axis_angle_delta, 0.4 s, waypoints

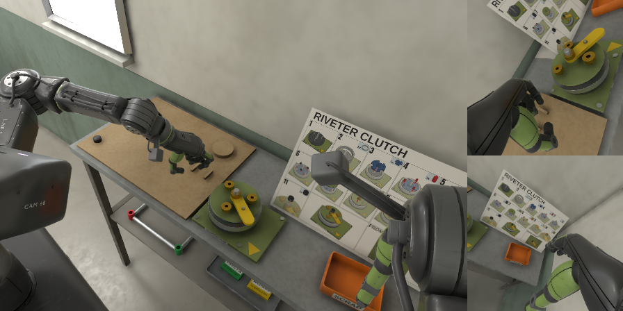R 357 -339 382, 0 0 -100, 100 0 0, 96, tips 15 -12 123, 21 106 124, 4 106 125, -13 107 122, -28 104 102. L 454 134 103, 2 0 -100, -86 50 -1, 22, tips 17 -21 106, 17 -72 108, 6 -43 74, -10 -40 66, -21 -39 60. Base. Camera 79 -305 736, 56 44 -70, 67 -74 7

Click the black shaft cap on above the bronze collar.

right position: -0.1 0.1 0.0
left position: -3.1 14.3 -2.1; rotation: -0.38 0.92 0.00 0.5; gripper: 2.2; thumb: 0.0 0.0 0.0; index: 0.0 0.0 0.0; middle: 0.0 0.0 0.0; ring: 0.0 0.0 0.0; little: 0.1 0.0 -0.1
